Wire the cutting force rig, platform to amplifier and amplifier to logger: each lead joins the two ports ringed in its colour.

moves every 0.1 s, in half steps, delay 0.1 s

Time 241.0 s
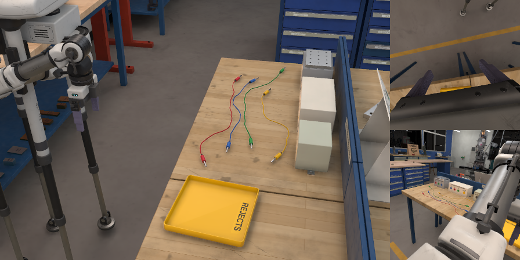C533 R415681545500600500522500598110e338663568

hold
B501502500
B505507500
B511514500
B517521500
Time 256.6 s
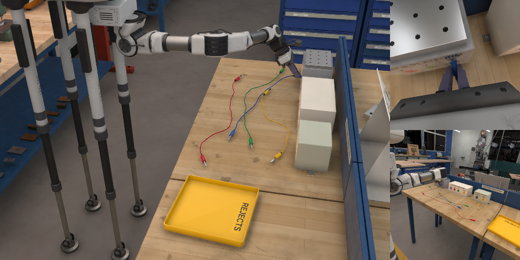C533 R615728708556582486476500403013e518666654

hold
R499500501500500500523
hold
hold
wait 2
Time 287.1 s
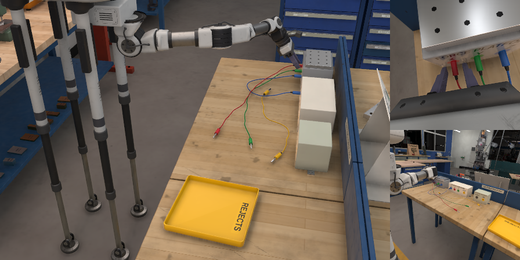C533 R621728734556582487477500403036e524669679

R497494503
R490482504499502501500
R478466496
R461448481500502500500
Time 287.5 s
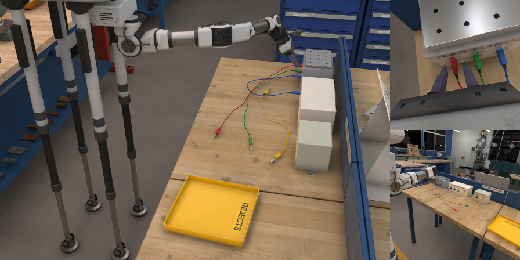C533 R619726735556582486476500403036e524668679

R450444454500506500500
R445466418500514500500
R445490391500524500500
R444502378500532500500
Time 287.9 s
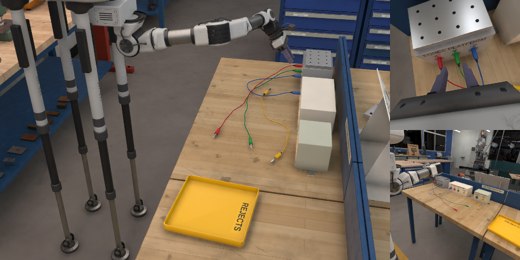C533 R609717722555581482469500405036e521660666

R443504377501536501500
R443504377501538501500
R443504377499540501500
R444502378499540501500
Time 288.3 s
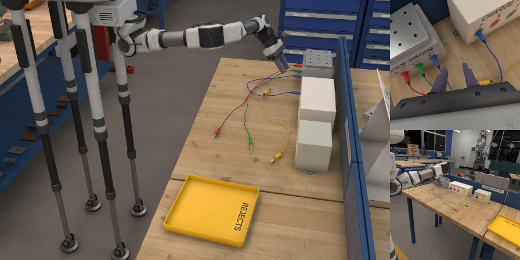C533 R597718697549582469446501416036e513656647

R444502378500540500500
R443504377500540500500
R443504377500540503500
R443502379500540503500
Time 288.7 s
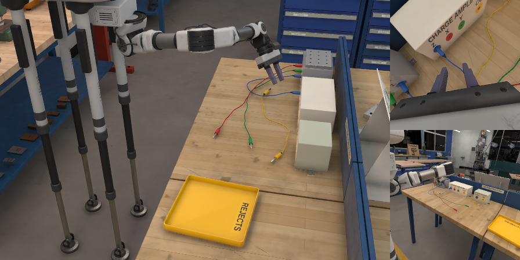C533 R585718671538582457424501435036e504653633

R443502379500540500500
R443502379500540500500
R444502381500538500500
R442502382499538501500
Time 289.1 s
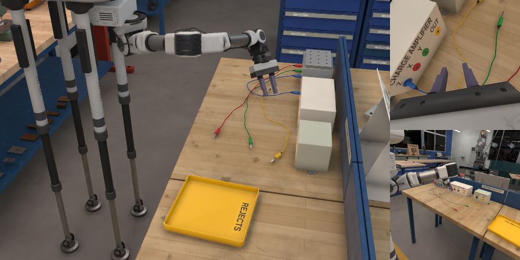C533 R573719645524582448409501459036e492652621

R442504382499538501500
R442506382500540500500
R442512382500538500500
R444520387500532500500
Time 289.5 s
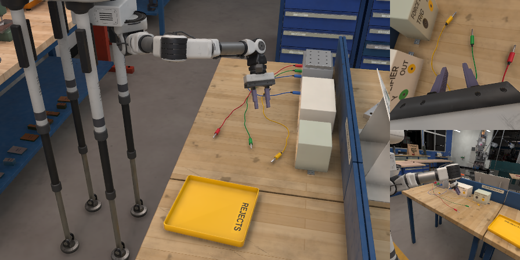C533 R560720620508582443401501486036e480652612

R447528397500526500500
R458532414500516500500
R468530435499508501500
R478522458
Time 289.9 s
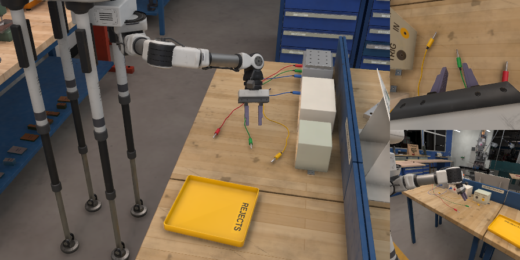C533 R550726599499582443400500502036e469654606

R487514477
R495506491
hold
hold
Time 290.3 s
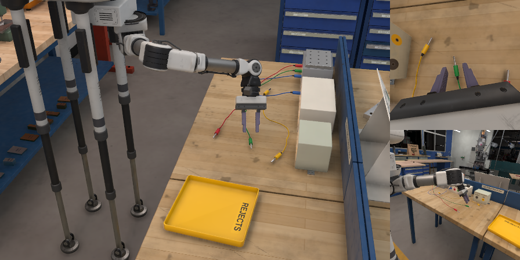C533 R548728595498582442400500503036e466656604

hold
R501516501500502500500
R503532503
R504544502501502501500
R503544503
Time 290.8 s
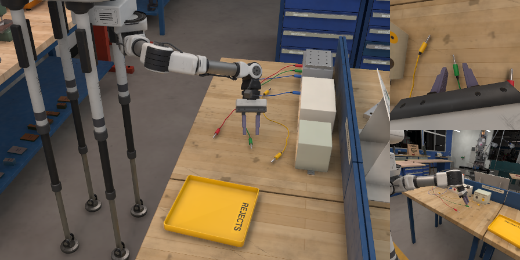C533 R548733595498582442400500504036e467657604

R501536501500502500500
R500522500
R500510500
hold
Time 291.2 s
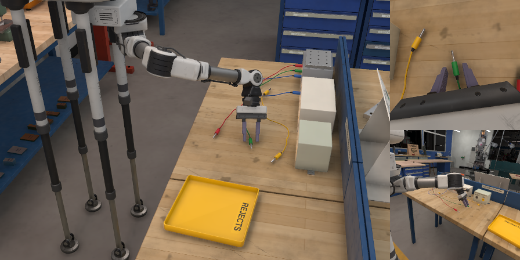C533 R549739595497582443400500505036e469662604

hold
R500500500501500499464
hold
R500500500500500500500
hold
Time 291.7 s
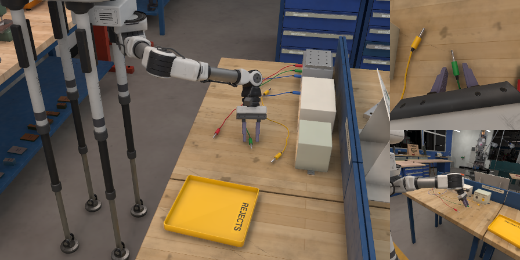C533 R549739596497582443400500505036e469662604

hold
hold
hold
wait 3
R501486504
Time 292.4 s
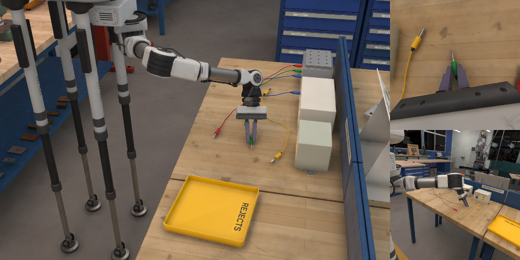C533 R549739596497582443400500505012e469662604

R507472510500498500500
R517454528500486500500
R529446547500470500500
R538454560500454500500e500462508
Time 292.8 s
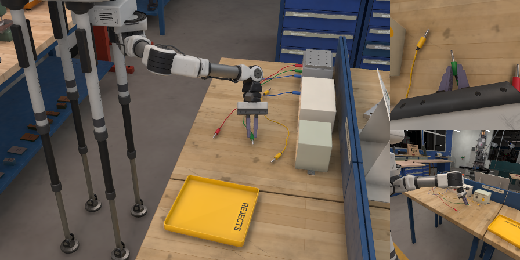C533 R550734598499582443400500501012e469659604

R542474567500442500500
R543488572500438500500
R542494573500436500500
R543498574501436499500
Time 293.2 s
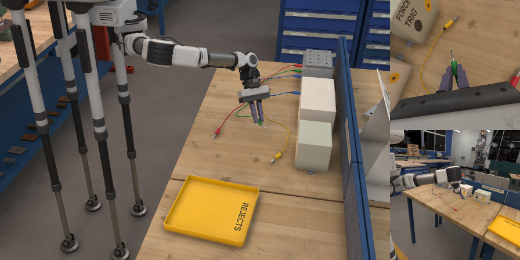C533 R559727612521582446407500463012e469653606

R541498576501438499500
R541500576503438500500
R541500576501438501500
R544500573500438500500
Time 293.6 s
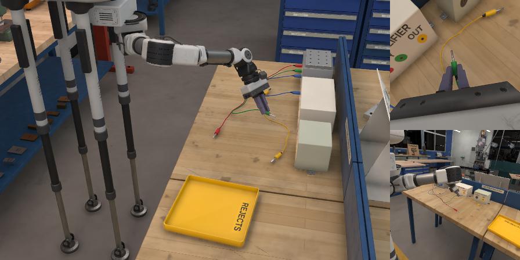C533 R567727628543582462433500425012e469653606

R547500570501440499500e511504503
R554504559501454499500
R556508544500468500500
R546510524500484500500
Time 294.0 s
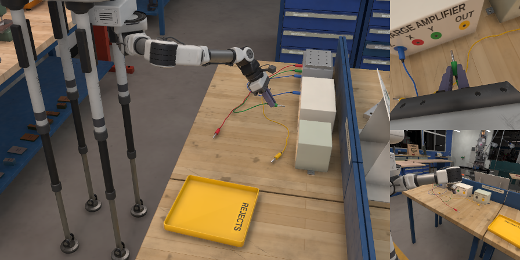C533 R578727643555582482469500405012e472654607

R531506504
R514502498
hold
hold
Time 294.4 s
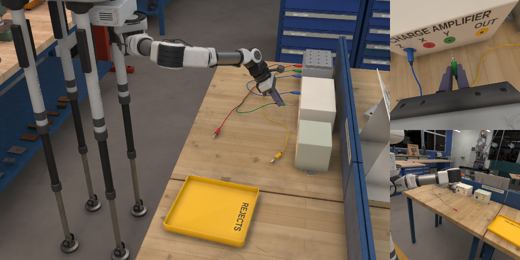C533 R585728645556582486476500403012e478657609

hold
R510500496
R522500494
R524502494
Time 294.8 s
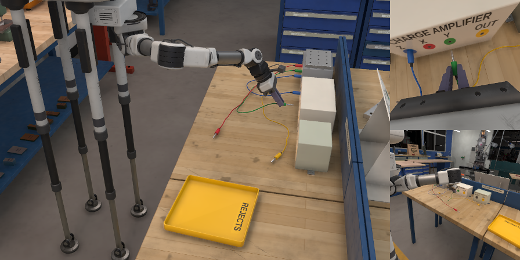C533 R586728645556582486476500403012e478657609

R522502494
R520500495500498500500
R517498495
R517500495
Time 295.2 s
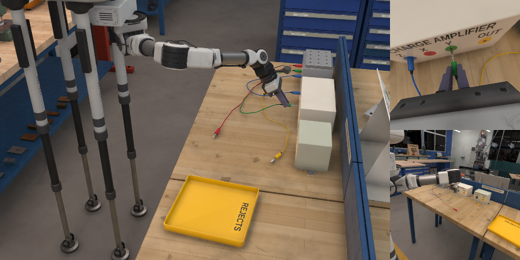C533 R591729644555582487476500403012e481659611

R520500495
R523500496
R524500494
R526498493
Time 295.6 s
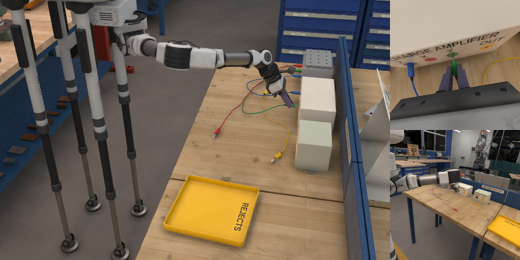C533 R595729643555582486476500403012e483660612

R529498493
R532498493
R533500492
R526500493
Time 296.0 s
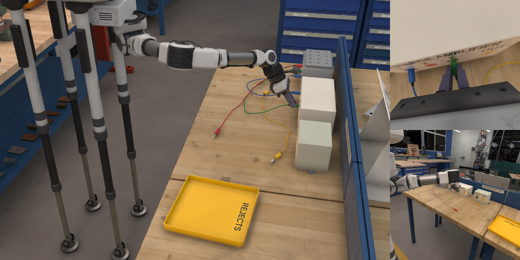C533 R598728642554583487476500403012e486661614

hold
hold
R511500498
R507500499
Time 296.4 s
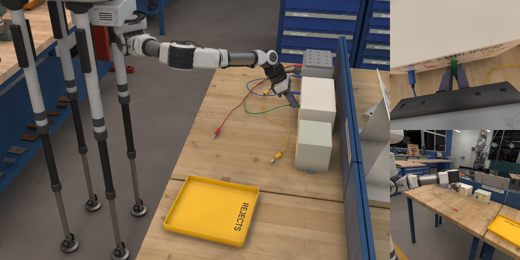C533 R599728642554583487476500403012e487661614

R500500500
R497500500
R496500501
hold
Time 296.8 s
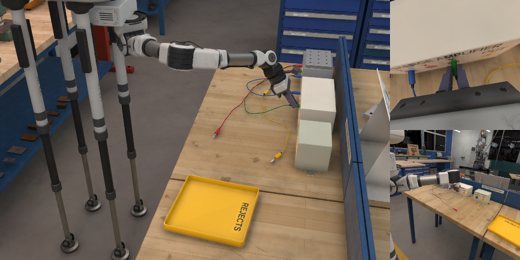C533 R599728642556582486476500403012e486661614

hold
R500500500500500500500
hold
hold
hold
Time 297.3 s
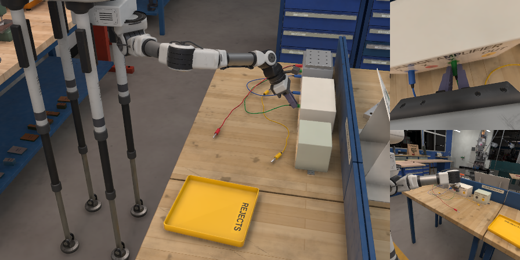C533 R599728642556582486476500403012e486661613

R499500501500500500524
hold
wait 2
R499498499
hold
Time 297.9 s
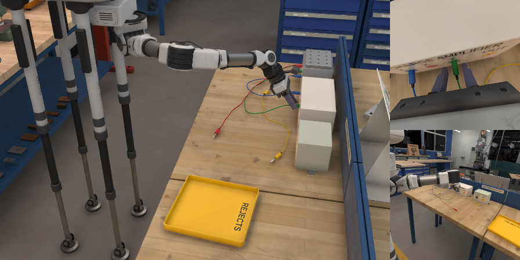C533 R598728642556582486476500403036e486661613

R497496500
R491486502
R476468503500502500500
R452450498500508500500
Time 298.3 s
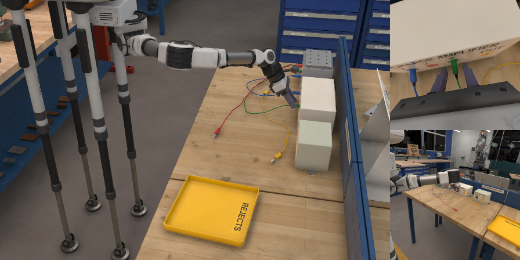C533 R597726642556582486476500403036e485660613

R431446487500522500500
R414466473501544501500
R406490464501564501500
R406502458500572500500
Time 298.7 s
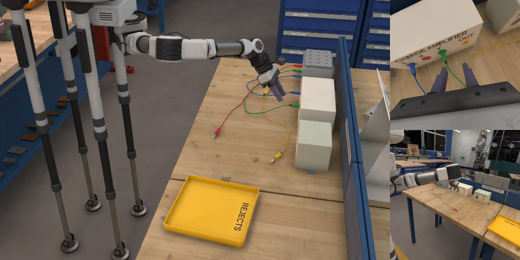C533 R581718638551582475455501411036e476651610

R405504457499574501500
R406504458499574501500e488504492
R406504458499574501500e489518488
R404506460500574500500
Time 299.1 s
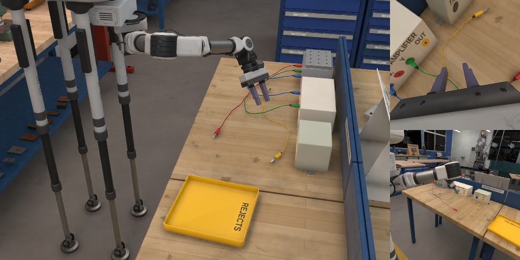C533 R562718630531582452416501446036e472648609

R403506461499576501500
R404510462499576501500e487490498
R406514464500574503500e485490498
R407520465501572501500
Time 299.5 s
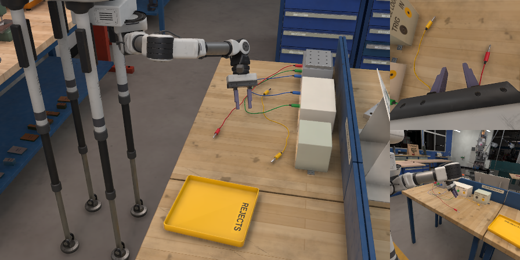C533 R542720622503582443400501497036e469649607

R410526468500566500500
R418532472499552501500
R433532477500532503500
R454524485501516501500
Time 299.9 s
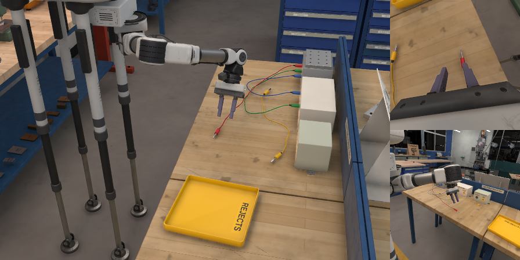C533 R524726615478582447408500538036e463650604

R474514492
hold
hold
hold
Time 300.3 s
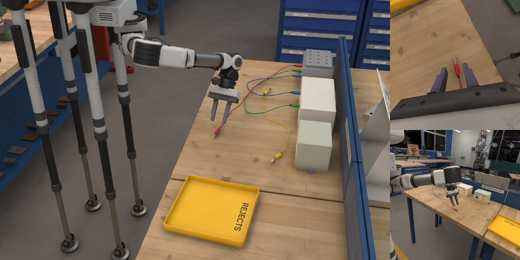C533 R519728614476582448409500542036e458652602

R500500500
R500502500
R499514499500498500500
R499528499
R499540499500496500500
R499546499
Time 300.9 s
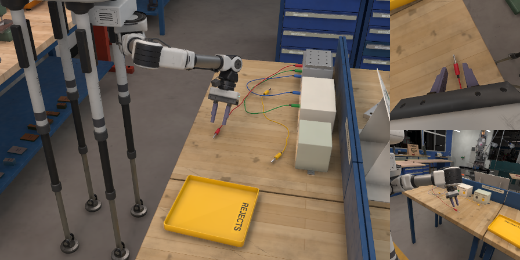C533 R519731613476582448409500541036e459653602

R499538499
R500526500
R500512500
hold
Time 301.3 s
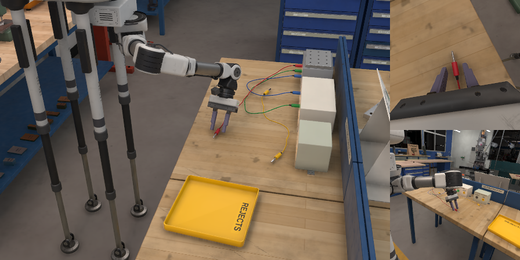C533 R518739613477582448408500540036e460657601

hold
R500500500499500499464
hold
hold
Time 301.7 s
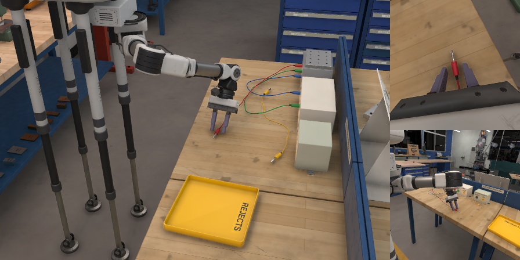C533 R518739613478582447408500540036e460658601

hold
hold
hold
hold
hold
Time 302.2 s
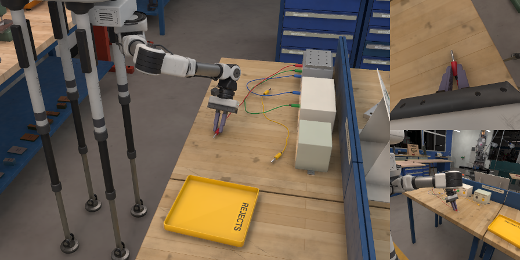C533 R518739613478582447408501540012e460658601

R504486502
R507470505500498500500
R519444512500490500500
R533428522501478501500
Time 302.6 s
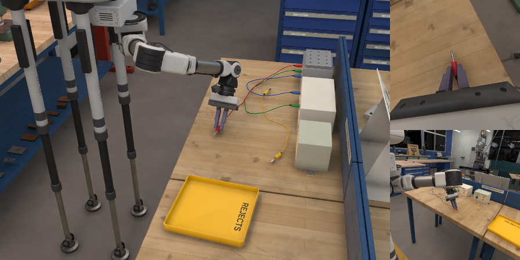C533 R519735614478582447408501539012e460656602

R551432535500460503500
R561448544499446501500
R572468550500440500500
R575484553501438499500
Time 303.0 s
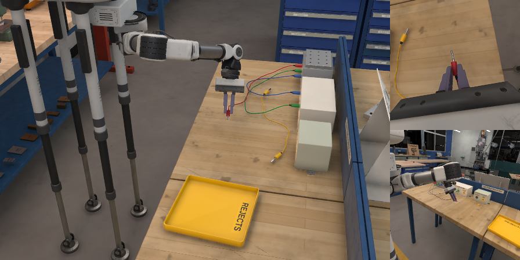C533 R531722622495582443400500508012e463648605

R576496558501438499500
R576500558500438500500
R578500556500438500500
R576500558501438499500
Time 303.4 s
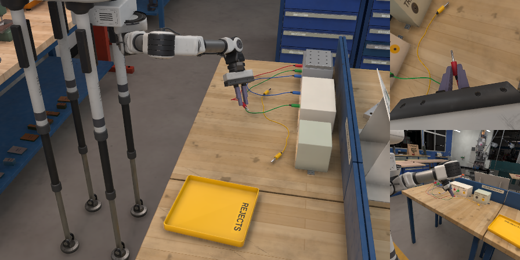C533 R547721634520582446407499463012e470647608

R576498558501438499500
R575498559501438499500
R575498559501438499500
R576500558501438499500
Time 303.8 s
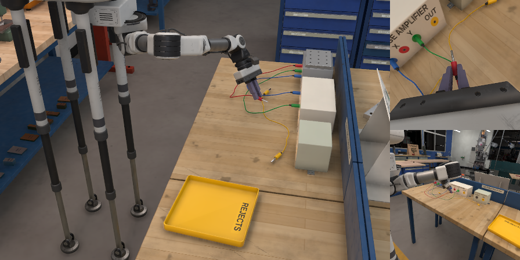C533 R563721646542582461433500426012e474648610

R579506555500438500500
R580514549500442500500
R575526535501458499500
R564536520501476499500
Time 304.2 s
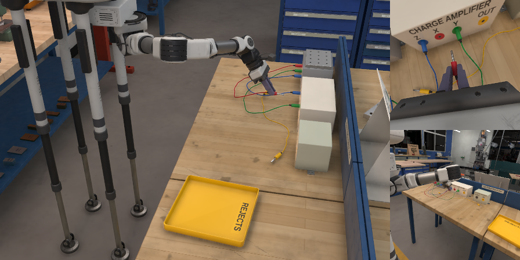C533 R580722658554582482469499405012e480653611

R545532505
R524524497
R510512496500500500500
hold
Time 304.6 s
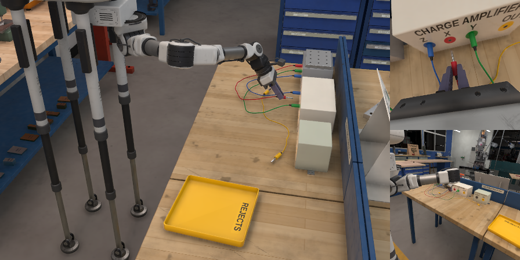C533 R588728659556582486476500403012e486659614

hold
hold
R510500496
R520500493
R524500494
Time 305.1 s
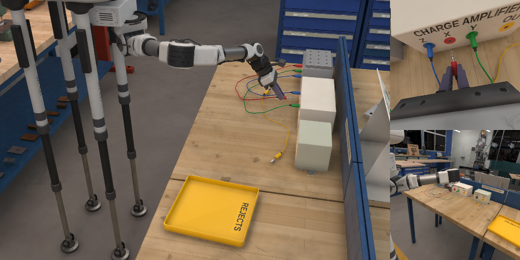C533 R589728658556582486476500403012e486659614

R522500494
R519500497
R517500495e510496508
R517500495
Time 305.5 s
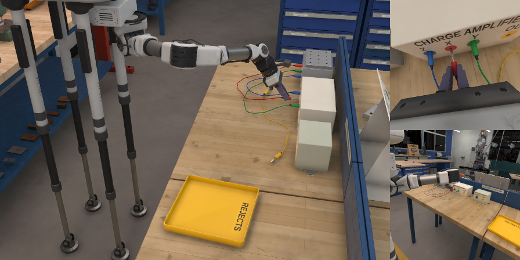C533 R594728657556582486476500403012e489660616

R519500494
R522502494
R524500494
R526498493
